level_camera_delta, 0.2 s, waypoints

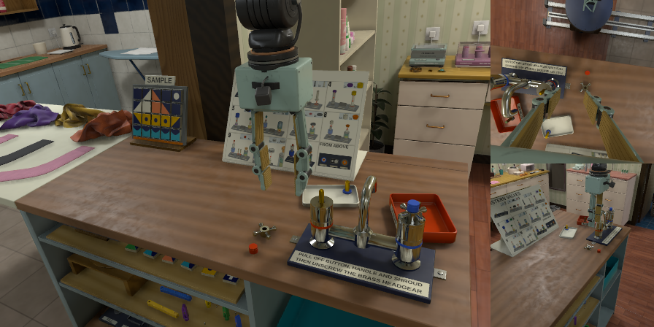R 39 382 656, 1 100 -1, -89 1 46, 64. Camera 1399, -5 46 89, 99 10 0

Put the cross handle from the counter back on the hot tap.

R467542515501500501500
